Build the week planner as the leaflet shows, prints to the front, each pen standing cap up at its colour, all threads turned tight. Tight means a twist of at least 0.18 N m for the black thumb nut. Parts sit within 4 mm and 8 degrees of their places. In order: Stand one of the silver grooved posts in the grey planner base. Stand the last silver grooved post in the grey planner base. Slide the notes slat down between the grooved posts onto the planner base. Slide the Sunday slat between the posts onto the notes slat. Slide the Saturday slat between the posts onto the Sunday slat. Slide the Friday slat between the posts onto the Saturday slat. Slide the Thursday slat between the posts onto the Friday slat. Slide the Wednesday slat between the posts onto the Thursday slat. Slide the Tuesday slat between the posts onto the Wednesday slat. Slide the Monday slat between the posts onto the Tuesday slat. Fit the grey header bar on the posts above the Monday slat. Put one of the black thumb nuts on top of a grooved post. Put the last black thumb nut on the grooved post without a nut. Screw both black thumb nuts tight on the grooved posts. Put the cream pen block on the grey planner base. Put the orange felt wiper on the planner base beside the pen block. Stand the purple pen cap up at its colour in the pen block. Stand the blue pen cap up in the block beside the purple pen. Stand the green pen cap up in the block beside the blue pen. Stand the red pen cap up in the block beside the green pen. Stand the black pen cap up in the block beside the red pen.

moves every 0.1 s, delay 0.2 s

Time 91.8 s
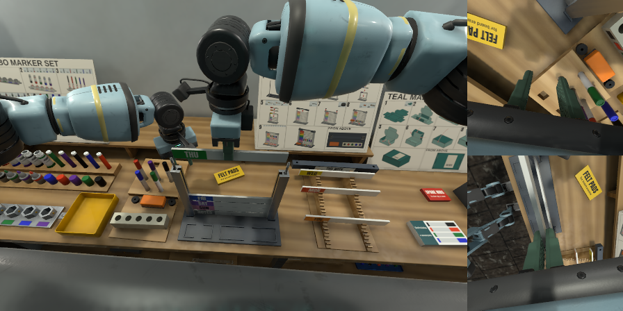C548 R497583322500600500506500600005e571527303 L457627350501600500412500452037e398550305 E504548

R500511499
R500511500
R500510500
R500506500
hold
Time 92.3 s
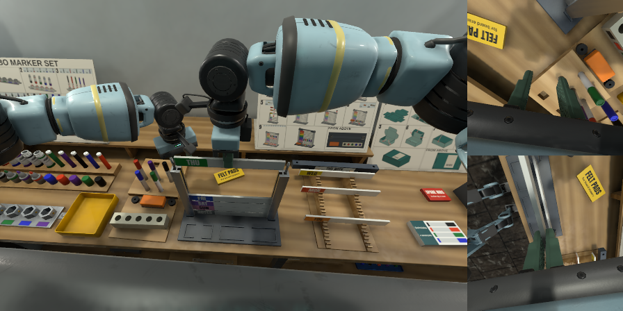C548 R497590322500600500506500600005e571530303 L457626350501600500412500452037e398550305 E504548

hold
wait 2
R501501500
R500503500
R500505500
R500505500
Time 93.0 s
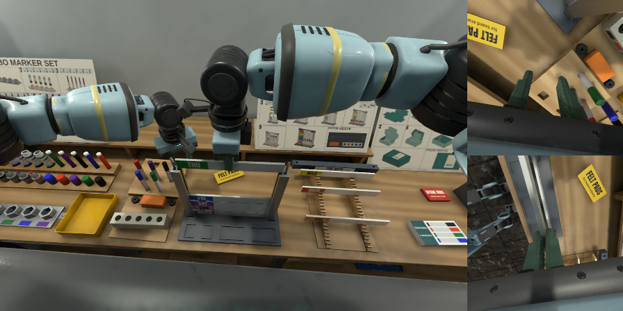C548 R497591322500600500506500600005e571531303 L457627350501600500412500452037e398550305 E504548

R500505500
R500505500
R500504500
R500502500
hold
